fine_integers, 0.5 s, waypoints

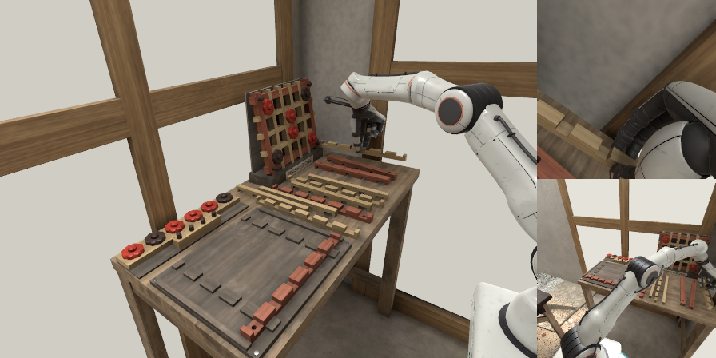R 625 -559 73, 0 0 -100, -9 -100 0, 12, tips 22 49 176, 34 82 178, 10 82 177, -14 60 80, -31 59 72. Base. Camera 286 625 524, 50 -75 -44, -84 -53 -6
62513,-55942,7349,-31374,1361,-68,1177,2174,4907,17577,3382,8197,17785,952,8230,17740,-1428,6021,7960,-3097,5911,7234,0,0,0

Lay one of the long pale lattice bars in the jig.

61990,-45739,8225,-31235,-2047,-6,39,2341,7986,16398,3077,6419,17113,819,7014,17217,-1439,6124,7902,-3039,5903,7231,-4,2,1
